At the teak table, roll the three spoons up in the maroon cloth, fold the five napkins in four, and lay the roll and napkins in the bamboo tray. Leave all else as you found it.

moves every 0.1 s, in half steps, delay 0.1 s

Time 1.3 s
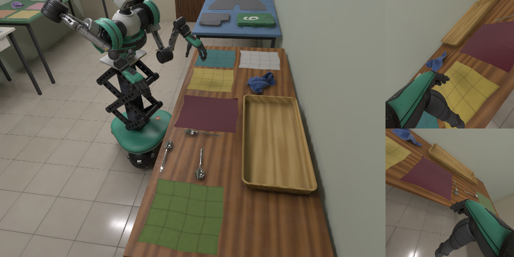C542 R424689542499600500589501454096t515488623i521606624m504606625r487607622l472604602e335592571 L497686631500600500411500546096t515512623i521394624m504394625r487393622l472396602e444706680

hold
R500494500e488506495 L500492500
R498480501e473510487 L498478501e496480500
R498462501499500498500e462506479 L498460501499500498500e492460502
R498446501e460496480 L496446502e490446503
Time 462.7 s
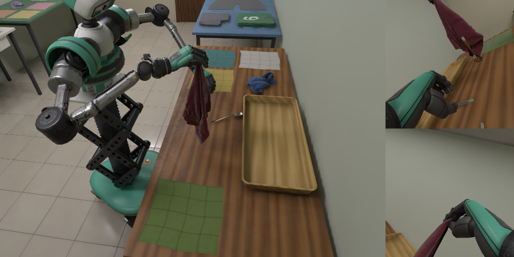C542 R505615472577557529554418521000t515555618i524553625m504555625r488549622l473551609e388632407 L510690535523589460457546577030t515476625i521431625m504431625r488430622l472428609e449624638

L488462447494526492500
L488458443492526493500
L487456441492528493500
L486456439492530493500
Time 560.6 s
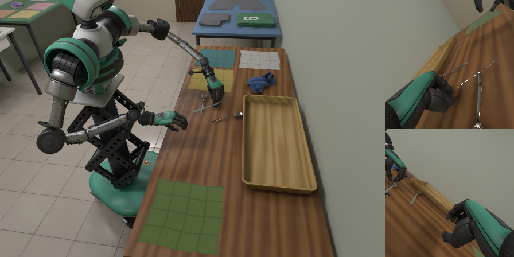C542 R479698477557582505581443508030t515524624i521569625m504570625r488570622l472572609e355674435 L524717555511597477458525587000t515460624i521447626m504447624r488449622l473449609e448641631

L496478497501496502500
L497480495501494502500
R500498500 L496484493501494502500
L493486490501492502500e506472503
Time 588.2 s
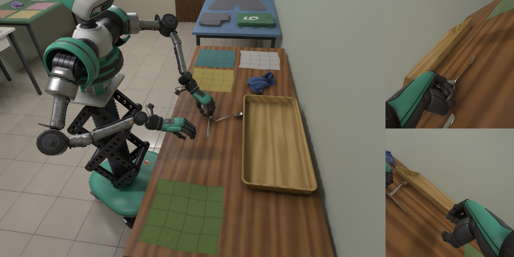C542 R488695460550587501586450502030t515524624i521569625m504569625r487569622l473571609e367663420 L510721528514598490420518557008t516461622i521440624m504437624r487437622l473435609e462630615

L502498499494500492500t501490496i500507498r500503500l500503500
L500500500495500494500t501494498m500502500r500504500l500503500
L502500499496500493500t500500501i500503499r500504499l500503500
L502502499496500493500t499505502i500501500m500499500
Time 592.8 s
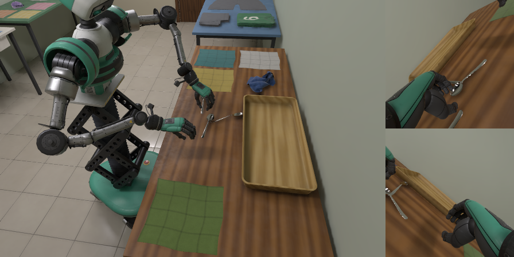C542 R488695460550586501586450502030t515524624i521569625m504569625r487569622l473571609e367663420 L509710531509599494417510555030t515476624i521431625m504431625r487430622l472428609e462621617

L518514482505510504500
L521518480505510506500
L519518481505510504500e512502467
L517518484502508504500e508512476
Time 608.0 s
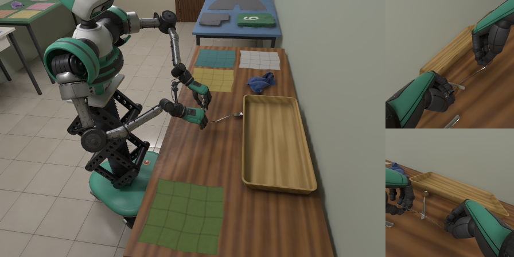C542 R504705493525591534596481482000t515542624i522552626m504550625r487551622l472553609e395679440 L507705528515598490408517535000t516457623i521444625m504445624r488440621l472446609e461627618

L501498502487502505500
L501498502485502506500
L501500502483504507500
L502500504483504507500
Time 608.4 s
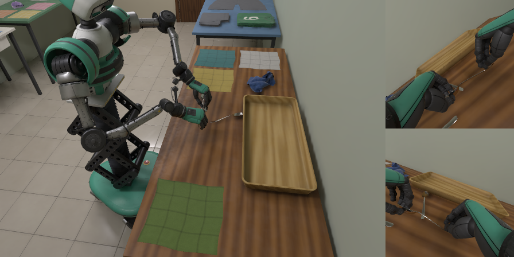C542 R504704493525591534596481482000t515542624i522552626m504550625r487551622l472553609e395679440 L506705528511597480408518535000t516457623i521444625m504445624r488440621l472446609e459628621

L502500504483504507500t500483493i499512495r500503499
L502500504483502507500t501480491i499514494m500504498r500504499
L499500503483502507500t501478489i499515493m500505498r500504498
L502498504485502506500
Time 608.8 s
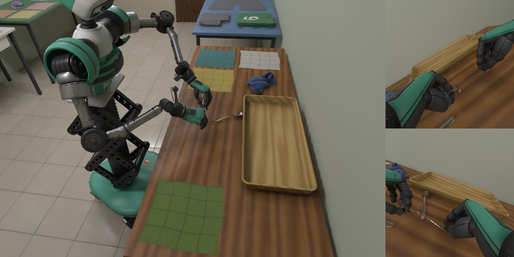C542 R504704493525591534596481482000t515542624i522552626m504550625r487551622l472553609e395679440 L507705528506595469408517536000t516457623i521444625m504445624r488440621l472446609e456629625

L502498504485502506500t501478489i498516493m501506498r500504498
L501500502487502505500r500503499
L499500503488502504500
L501498502490502503500
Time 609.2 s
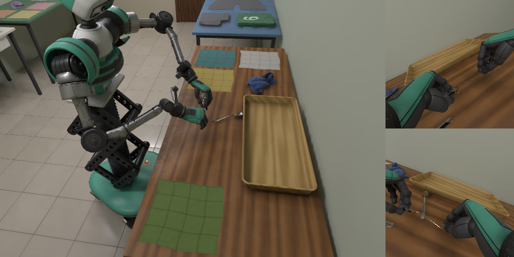C542 R504704493525591534596481482000t515542624i522552626m504550625r487551622l472553609e395679440 L507705528502592461408517536000t516457622i520444625m504445624r488441621l472446609e454631628

L501498502493500504500
L500500500495500503500
hold
hold
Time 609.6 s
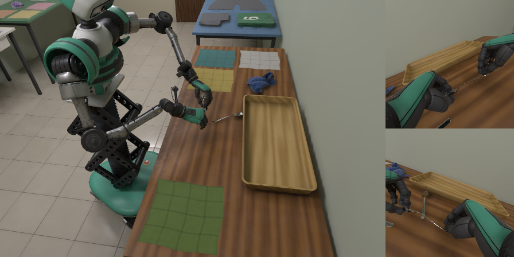C542 R504704493525591534596481482000t515542624i522552626m504550625r487551622l472553609e395679440 L507705528500590457408517536000t516456622i519444625m505445624r488441621l472446609e453631629

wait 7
Lt503479489i501517492
hold
Lt503479490
Lt501481491i498514494
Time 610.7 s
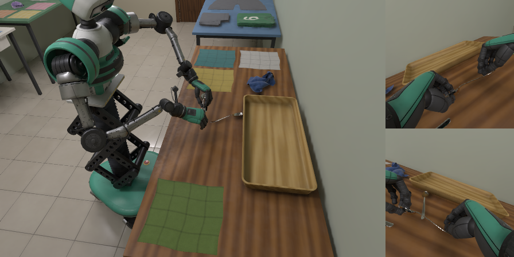C542 R504705493525591534596481482000t515542624i522552626m504550625r487551622l472553609e395679440 L507705528500590457408517536000t517457622i523444625m505445625r488441621l472446609e453631629

Lt501478490i497515494
Lt501477489
Li497515493
hold
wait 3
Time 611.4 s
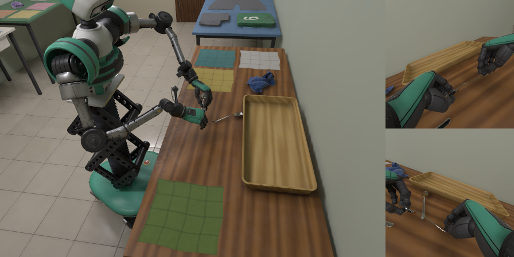C542 R504705493525591534596481482000t515542624i522552626m504550625r487551622l472553609e395679440 L507705528500590456408517536000t516457622i521444625m505445625r488441621l472446609e453631629

hold
hold
hold
hold
hold
Lt503478490m500507497r500504499
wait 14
Lt503478489r500505498
R500496500
R498490496
R496482493497500499500
R494476489
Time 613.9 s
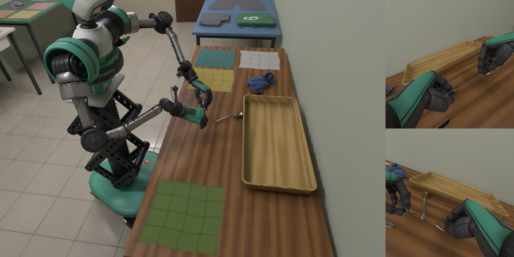C542 R504703493525591534596481482000t515542624i522552626m504550625r487551622l472553609e395679439 L507705528500590456408517536000t517457623i521444625m504445625r488442621l472446609e453631629

R494472485496500500500
R493472481496500500500
R488474477494500501500t500502498i500498499m500500499r500501500l500501500 Lt502482491i499515493m500505497
R480478474493498499500t500498500i500501500m500503500r500503500l500503500 Lt501487495i499512495m500504498r500502499
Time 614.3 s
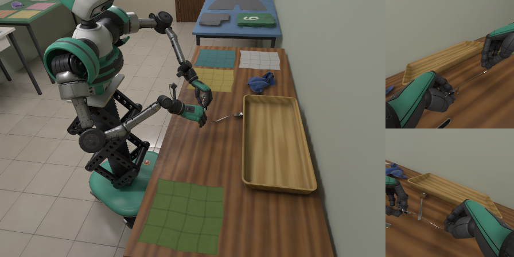C542 R502698490525592531596480483000t515542624i522552626m504550625r487551622l472553609e395677437 L507705528500590456408517536000t517457623i521444625m504445625r488443621l472446609e453631629

R468482465490496498500t500495500i500504500m500506500r500505500l500505500
R456484455488492499500t500490500i500510500m500510500r501508500l501506500 Li500512495m500503499r500501500
R447482446486490498500t500494500i500506500m500506500r500506500l500506500 Lt501485494i500513495l500501500
R438484442485488497500t500492500i499508500m500509500r500509500l500507500
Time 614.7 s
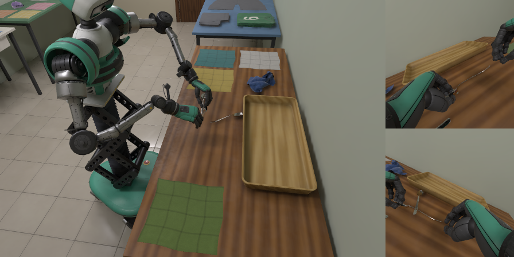C542 R495694482524594526597478488006t515536624i522558625m504557625r487557622l473558609e390673430 L507705528500590456408517535000t517458623i521444625m504446624r488443621l472446609e453631629

R435486439483486498500t500497501i499502500m500504501r500504500
R433486440483486498500t500492500i500507500m500508500r500508500l500509500
R437486445485488497500t500496500i500504500m500504500r500504500l500505500
R443490451486490498500t500492500i500508500m500508500r500508500l500508500
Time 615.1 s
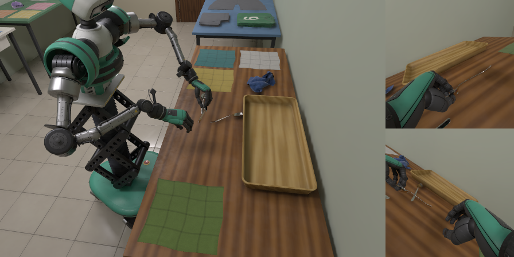C542 R482691470525595517597474500020t515529624i521564625m504565625r487565622l473567609e377661417 L507705528500590456408517535000t517458623i521444625m504445625r488443621l472447609e453631629

R454492459488490499500t500498500i500502500m500502500r500502500l500502500e463404456
R467494472493492499500t500493500i500507500m500506500r500506500l500507500e478416466
R481496485496496500500t500494500m500505500r500505500e490448481
Ri500505500l500505500e496480493
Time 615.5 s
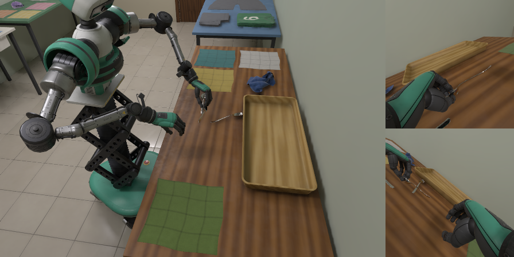C542 R474690463526596512596473507032t515523624i521571626m504570625r487571622l473573609e368642408 L507705528500590456408517535000t517458623i521444625m504445625r488443621l472447609e453631629

hold
hold
hold
hold
B497497500
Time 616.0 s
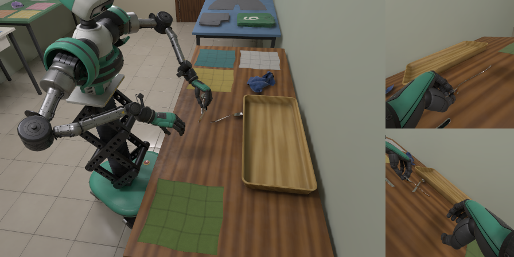C542 R474690462525596511596474508040t514519624i521574626m504574625r487575622l473577609e368640407 L507705528500590456408517535000t517458623i521444625m504445625r488443621l472447609e453631629

B492493500
B486488500
B481483500
B475477500
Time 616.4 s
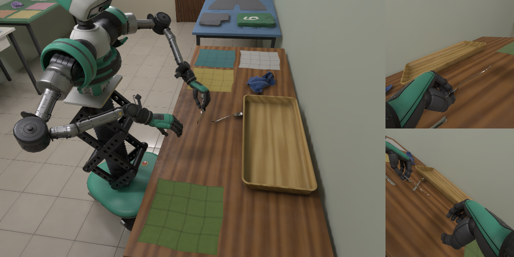C542 R470690460525596511596474508040t514519624i521574626m504574625r487575622l473577609e365640405 L503705526500590456408517535000t517458623i521444625m504445625r488443621l472447609e450631627

B471473500
Lt500485494i499512495m500504498 B467470500
B463467500
B460464500
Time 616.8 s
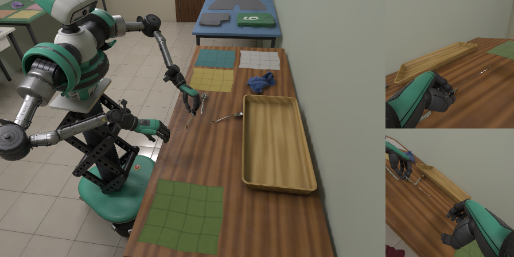C542 R456690451525596511596474508040t514519624i521574626m504574625r487575622l473577609e352640397 L489705516500590456408517535000t517458623i520444625m504445624r488443621l472447609e438631619

B458463500
B458462500
B457462500
R500500500 B459462500
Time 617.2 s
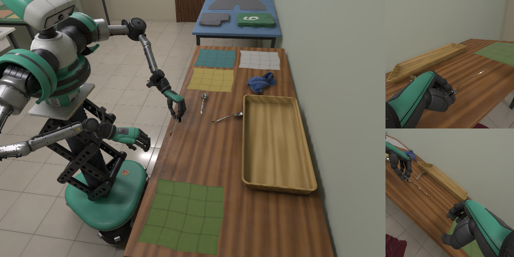C542 R437690439525596511596474508040t514519624i521574626m504574625r487575622l473577609e334640385 L470705504500590456408517535000t517458623i520444625m504446624r488443621l472447609e419631607

B460464500
B463466500
B466470500
B470473500
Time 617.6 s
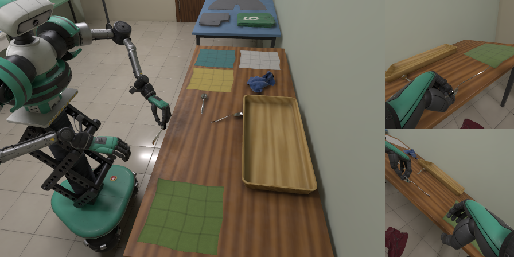C542 R419690427525596511596474508040t514519624i521574626m504574625r487575622l473577609e315640373 L452705493500590456408517535000t517458623i520444625m504446624r488443621l472447609e401631595

B475478499
B480482500
B486487500
B492492500
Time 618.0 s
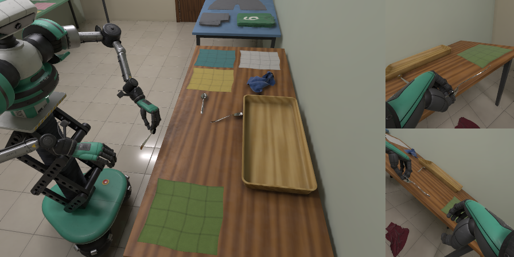C542 R408690420526596511596474508040t514519624i521574626m504574625r487575622l473577609e304640366 L441705486500590456408518535000t517458623i520444625m504446624r488443621l472447609e389631588

hold
hold
hold
Lt499485494
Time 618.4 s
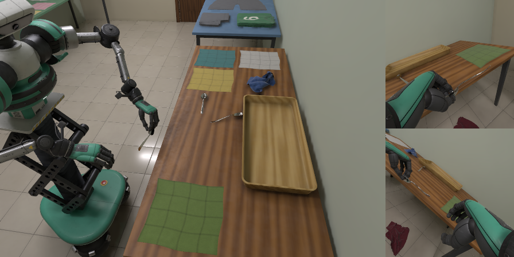C542 R407690419525596511596474507040t514519624i521574626m504574625r487575622l473577609e301640364 L440705485500590456408517535000t517458623i520444625m504446624r488443621l472447609e387631586

hold
hold
hold
hold
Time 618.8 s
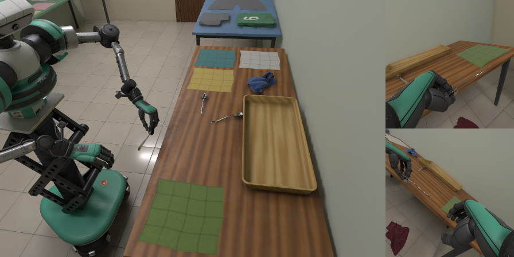C542 R407690419525596511596474507040t514519624i521574626m504574625r487575622l473577609e301640364 L440705485500590456408517536000t516458623i520444625m504445624r488443621l472447609e387631586

R498504501 L497502504t500483493i500513495
R496508500 L493504504503500501500t500482492i500514494
R494516501499498503500 L489510508505498502500m500505498
R494524501497496504500 L485514510508498503500t500482492
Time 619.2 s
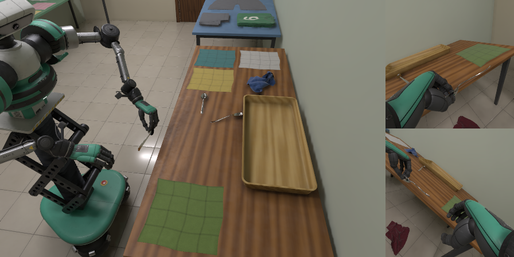C542 R406691419525596511596474508040t514519624i521574626m504574625r487575622l473577609e301640364 L439706485500590457408517536000t516457623i521444625m504445624r488443621l472447609e387631586

R492532502498496505500 L481520515509496504500
R489540501498496505500 L477522517512496505500
R488544502498496505500 L473528521513496504500
R486550503497496506500 L471530522513496504500
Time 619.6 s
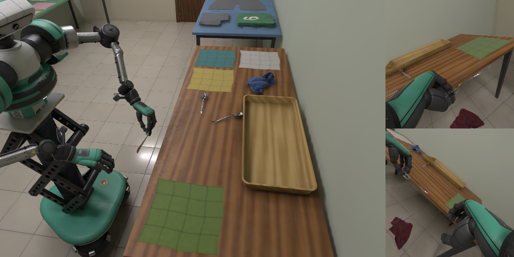C542 R405698419521597510597478511040t514519624i521574626m504574625r487575622l473577609e301642365 L435710489498593464407511534000t516457623i521444625m503445625r488443621l472447609e386632587

R486552503497494506500 L469534523514496506500
R486554503497494506500 L472536524514496506500
R488556502498494505500 L472538524513496504500
R488556502498496505500 L472538524512496505500e499506498
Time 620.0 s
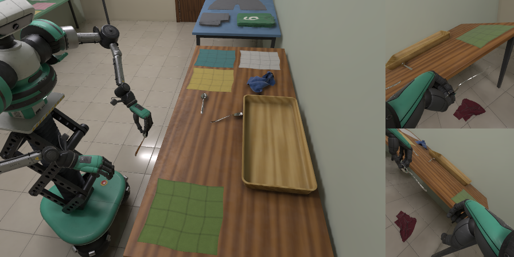C542 R402709420517598509597482515040t514519624i521574626m504574625r487575622l473577609e300646367 L429717494496596473405505532000t516457623i521444625m503445625r488443621l472447609e385633587

R488554502498494505500 L474538523512494505500
R488552504497494506500i500501500m500501500r500501500l500501500 L477538521511494503500
R490554503497494504500 L480542522508494503500
R492556502497494504500t501498500i500502500m500502500r500502500l500502500 L483544523508496503500
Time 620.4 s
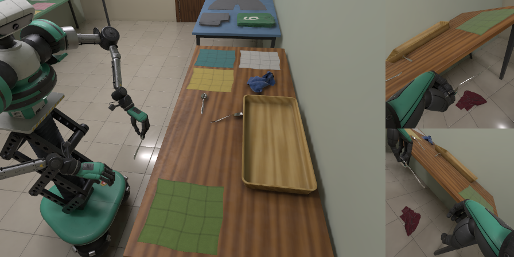C542 R399720420512599508597486519040t514519624i521575626m504574625r487575622l473577609e300651369 L424725498494598480404500529000t516457623i521444625m503445625r488443621l472447609e385635587

R492560502497494504500 L483548523508494503500
R493564504497494504500i500502500m500502500r500502500l500502500 L480554522508492503500
R493570504497494504500t500499500i500501500 L482560525507492501500e497526490
R491574505497492504500t500498500i500501500r500502500 L482566525507492501500
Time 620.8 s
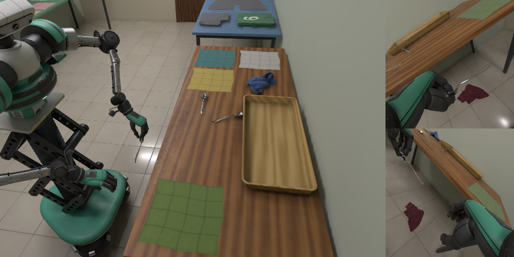C542 R398733421510599507597489523044t515518624i521577626m504577625r487577622l473579609e301656372 L420735503493599485403497524000t516457623i521444625m503445625r488443621l472447609e384640586

R493576504497492504500i500501500m500501500r500501500l500501500 L482570525507492501500
R491578505497492504500t500498500i500502500m500502500r500502500l500502500 L482572525506490503500
R493580504497492504500r500501500 L483574527506490503500
R493580504496492502500t500498500i500502500r500502500 L483576527507490501500t500478490i499516493e493538479
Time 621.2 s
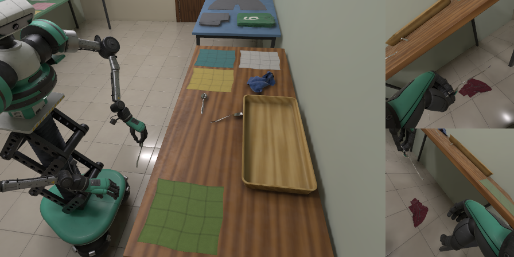C542 R396748421506600505596492528047t515516624i521578626m504578625r487579622l473581609e303663376 L417750508492599489402494518000t516457623i521444625m503445625r488443621l472447609e382646584

R493582504496492502500m500501500 L483578527507490501500t501475487i499518492m501506497r501502499e492538477
R490580503497492504500t500498500m500501500l500501500 L483576527507490501500t501472486i499520491m501507497r501503499e490540476
R492578502497492504500i500501500m500501500 L483576527507490501500t501473486e487542475
R495576503496492502500t500498500i500502500m500502500r500502500l500502500 L483574524507490501500m501508496r500502499l500501500e486542473
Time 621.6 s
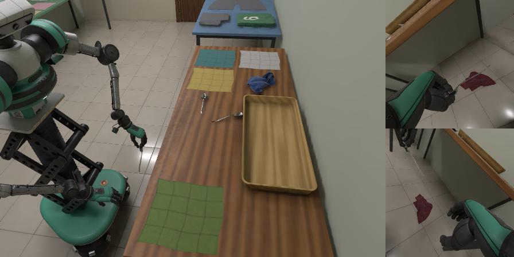C542 R394765421504600504594495534050t515514624i521579626m504579625r487580622l473582609e308669381 L414765514492599493401493511000t517457623i522444625m504445625r488443621l472447609e381654580

R496574505496492502500t500499500 L485572524504492500500i496518491r500503499e485540472
R495570503496492502500t500498500i500502500m500502500l500502500 L485568524504492500500
R495566503497492504500t500499500 L487564523504492500500
R495560503497494504500t500498500i500501500m500502500r500502500l500501500 L487560518504492500500i503522490
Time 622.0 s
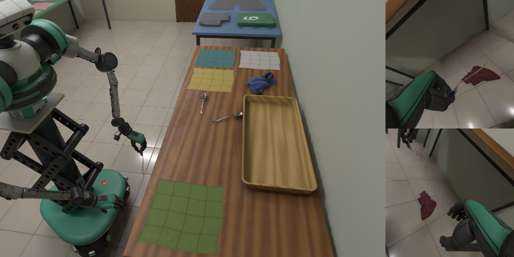C542 R393780422502600502592497539054t515512624i521581626m504581625r487582622l473584609e315673386 L411780519492600497400492505000t517455623i516444625m504446624r488444621l472448609e378662574

R496552502498494501500i500501500m500501500l500501500 L490554516504492500500
R496548502498496501500t500498500i500502500m500502500l500501500 L490546516504494500500
R498540501498496501500m500501500l500501500 L491538514503496501500t498474486i499521490r500503499
R498532501498496501500t500498500i500502500m500502500r500501500l500502500 L494530510503496501500i498520491
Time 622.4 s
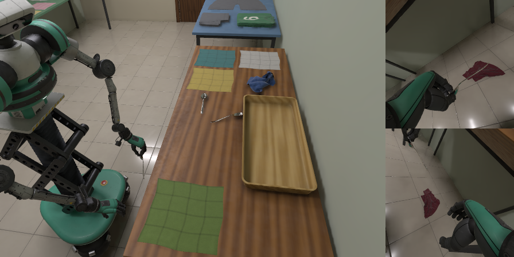C542 R392791422501600500591499542057t515511624i521583626m504583625r487583622l473585609e323676391 L409791522491600499400491500000t519456623i522444625m504446624r488443621l472448609e374669568

R498520501m500501500l500501500 L497522508t496477488i498518492m500506497
R498514501 L497514504502498499500t495478489i497516493e500508487
R500506500 Lt494483491i497513494m500504498r500503499
Lt494483492i498514494
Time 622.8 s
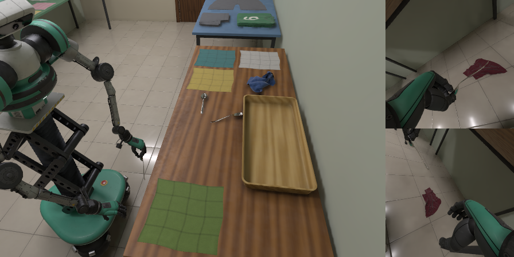C542 R392795423500600500590500544060t515509624i521584626m504584625r487584622l473587609e328677394 L408795524491600500400491498000t519456623i521444625m504447624r488444621l472448609e372672565

Li499515494m500503499
hold
hold
hold
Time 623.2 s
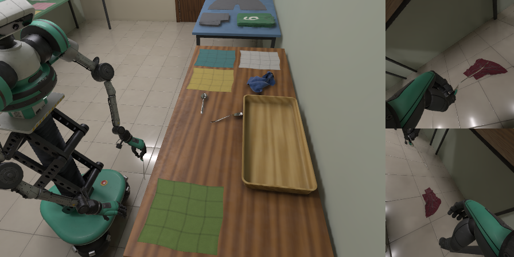C542 R392795422500600500590500544060t515509624i521584626m504584625r487584622l473587609e328677394 L408795524491600500400491498000t518457623i520444625m504447624r488444621l472448609e372672565

L500500500
R498504501 L498506501e491510505
R498514501e504512498 L498514501e481524512
R498524501501500502500e503522496 L496524502e475536517
R500532500e500532496 L498530501t494482492e478546518
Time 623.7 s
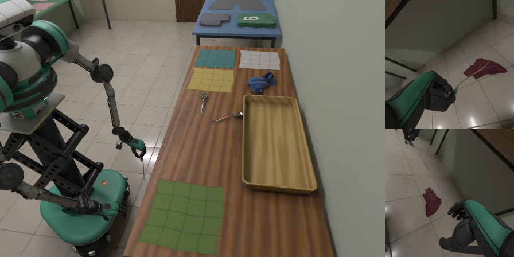C542 R392797423500600500590500544060t515509624i521584626m504584625r487584622l473587609e328678394 L408797524491600500400491498000t518457623i520444625m504447624r488444621l472448609e371674566

R497540499e495544494 L498538501e480554517
R497548499e495550496 L500548500e480560513
R497556499e502554499 L500556500498500501500e479566507
R498556501500500500500e503554501 L498556501e480564506
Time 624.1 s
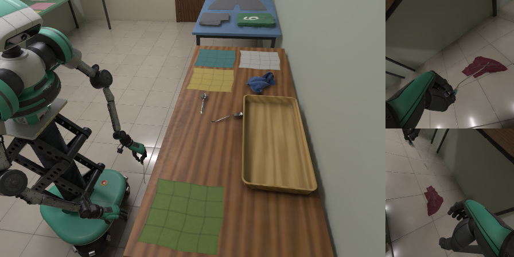C542 R391806423499600500590500544060t515509624i521584626m504584625r487584622l473587609e328686394 L407806524491600500400491498000t517457623i520444625m504447624r488444621l472448609e366685568

R501552502e502552499 L498552501e483560507
R498546501e497550495 L498546501e489556508
R500542500e494548492 L500540500e492552511
R497544499e494548492 L498542501e494552510
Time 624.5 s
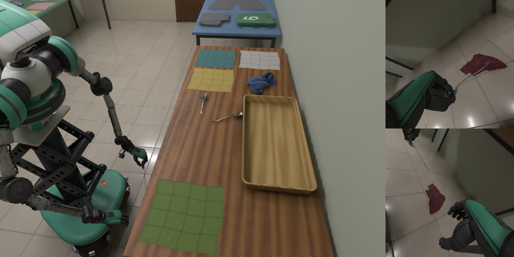C542 R391816423499600500590501544060t515509624i521584626m504584625r487584622l473587609e329697394 L407816524490600499401490498000t517457623i520444625m504447624r488444621l472448609e363697569

R500542500500500500500e494550492 L500542500500500500500e494552510
R497546499e495550494 L498546501t493482491e493554508
R500544500e492550493 L498544501e494552510
R498542501500500500500e494550492 L498542501e497552511
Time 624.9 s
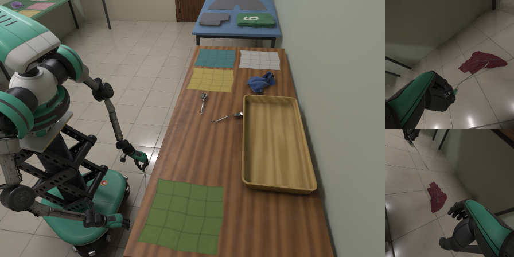C542 R391825423499600500590501544060t515509624i521584626m504584625r487584622l473587609e327707392 L406825524490599500401490498000t517457623i520444625m504446624r488444621l472448609e362708571

R500540500e493548490 L500540500e497550511
R498546501e496550493 L499544498500500500500e493554508
R498546501e496552493 L497546499e493554508
R500544500e494550492 L500544500e494554510
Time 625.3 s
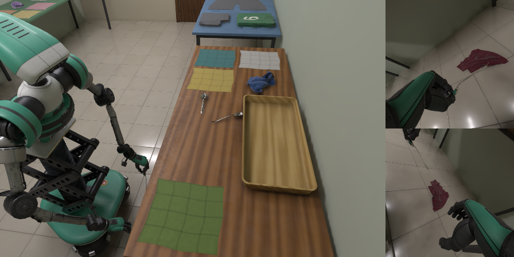C542 R390834423499600500590501544060t515509624i521584626m504584625r487584622l473587609e326716391 L406834524490599500401490498000t516457623i520444625m504446625r488444621l472448609e361718573

R500542500e494550492 L501544502e494554510
R500544500501500502500e492552493 L500542500e494554510
R497546499e492552493 L498544501e494554510
R500544500500500500500e492552493 L500544500e493554508
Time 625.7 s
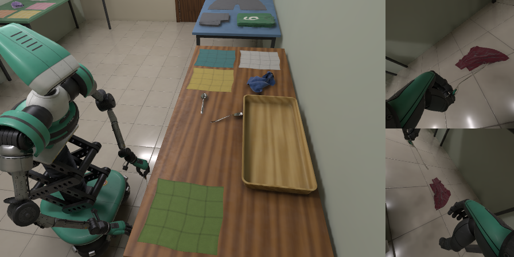C542 R390843423498600501590502544060t515509624i521584626m504584625r487584622l473587609e325727389 L406843524490599500401490498000t516457623i520444625m504446625r488444621l472448609e359729575

R500544500e493552495 L500546500e492556506
R500544500e493552495 L502542499e493554508
R500542500e492550493 L500542500e494554510
R502542499e492550493 L500542500e491554509
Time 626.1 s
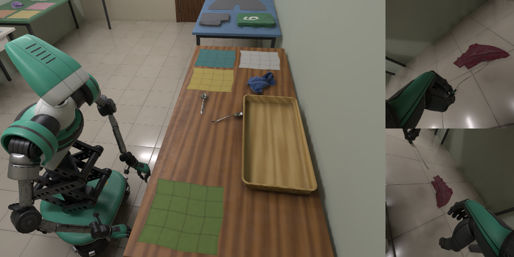C542 R390852423498600500590501544060t515509624i521584626m504584625r487584622l473587609e324737388 L406852524490599500401490498000t516457623i520444625m504446625r488443621l472448609e358740577

R502542499e492550493 L500542500e490554507
R500542500e492550493 L503540501e490554507
R502542499e493550495 L502542499e487556505
R504540500e493550495 L502540499e484556504
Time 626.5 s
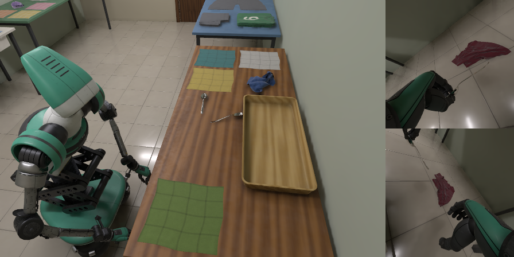C542 R390861423498600500590501544060t515509624i521584626m504584625r487584622l473587609e322747387 L406861524490599500401490498000t516457623i520444625m504446625r488443621l472448609e356750578

R504534500499500498500e491546491 L504534498499500498500e482552505
R504524500e488540490 L504524500e482546509
R504514498e492526493 L504516500501500497500e480534501
R504506498501500497500e496512497 L504506500501500497500e478518493
